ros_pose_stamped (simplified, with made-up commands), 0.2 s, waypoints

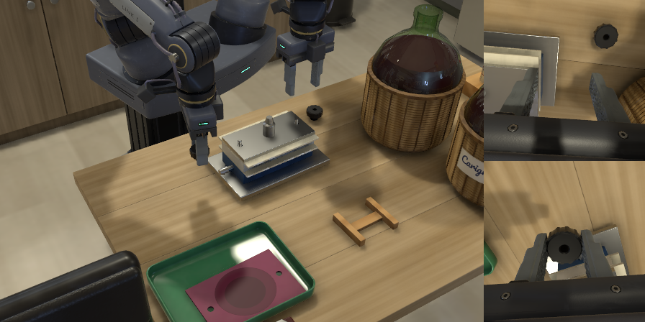R 473 -356 103, 0 0 -100, -87 50 0, 34. L 484 -76 130, 1 0 -100, 22 98 0, 54. Camera 1163 -922 835, -54 53 -65, 70 71 0
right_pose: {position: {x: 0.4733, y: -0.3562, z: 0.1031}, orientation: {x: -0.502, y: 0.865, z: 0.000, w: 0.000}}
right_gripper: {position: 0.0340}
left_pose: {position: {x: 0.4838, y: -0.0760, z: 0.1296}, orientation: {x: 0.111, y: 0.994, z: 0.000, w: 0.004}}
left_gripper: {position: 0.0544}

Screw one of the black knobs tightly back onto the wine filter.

right_pose: {position: {x: 0.4762, y: -0.3447, z: 0.1171}, orientation: {x: -0.683, y: 0.730, z: 0.000, w: 0.001}}
right_gripper: {position: 0.0240}
left_pose: {position: {x: 0.4756, y: -0.0342, z: 0.0917}, orientation: {x: 0.111, y: 0.994, z: 0.001, w: 0.002}}
